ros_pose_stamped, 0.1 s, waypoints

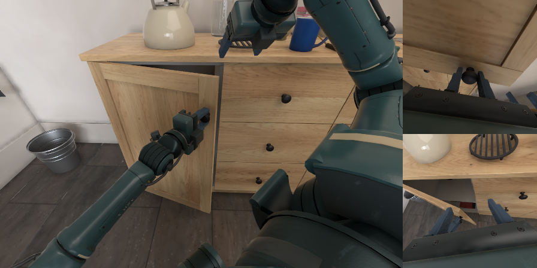R 360 -437 865, 64 -37 -68, -49 -87 0, 80. L 414 -373 678, 25 -97 -1, 0 -1 100, 33. Camera 92 -59 963, 58 -54 -61, -68 -73 0
right_pose: {position: {x: 0.3598, y: -0.4372, z: 0.8652}, orientation: {x: 0.885, y: -0.232, z: 0.389, w: 0.105}}
right_gripper: {position: 0.0802}
left_pose: {position: {x: 0.4144, y: -0.3732, z: 0.6780}, orientation: {x: 0.704, y: 0.092, z: 0.089, w: 0.699}}
left_gripper: {position: 0.0334}

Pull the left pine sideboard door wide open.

right_pose: {position: {x: 0.3593, y: -0.4370, z: 0.8660}, orientation: {x: 0.886, y: -0.234, z: 0.387, w: 0.104}}
left_pose: {position: {x: 0.4135, y: -0.3729, z: 0.6787}, orientation: {x: 0.703, y: 0.092, z: 0.089, w: 0.699}}
left_gripper: {position: 0.0000}
